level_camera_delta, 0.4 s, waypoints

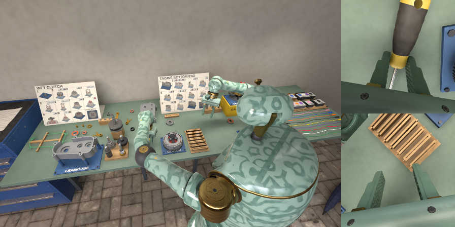R 238 693 764, -18 92 -36, -91 -2 40, 46. L -149 828 660, 0 100 0, 97 0 -24, 26. Base. Camera 865, 0 67 75, 100 1 0

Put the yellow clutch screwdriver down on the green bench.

R499500500500500500500 L499502498496499499474 B500500500
